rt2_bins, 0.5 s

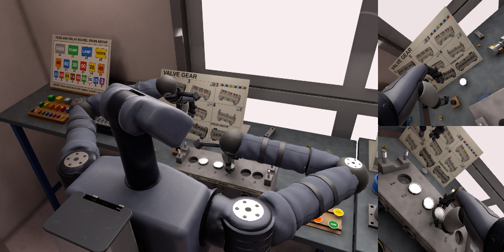R 439 -55 116, 2 0 -100, 96 28 2, 29, tips 14 26 124, 24 69 125, 6 69 125, -10 43 56, -22 42 51. L 563 163 191, 0 4 -100, -100 2 0, 41, tips 15 -19 124, 23 -75 125, 6 -75 125, -10 -40 66, -21 -40 59. Base. Camera -323 -330 874, 71 39 -58, 43 -90 -8

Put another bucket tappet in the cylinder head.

0 139 117 141 128 128 127 157 128 120 129 128 134 129 128 134 129 128 128 129 128 128 129 158 105 56 171 127 89 142 128 128 128 128 128 128 128 128 128 128 128 128 128 128 128 128 128 128
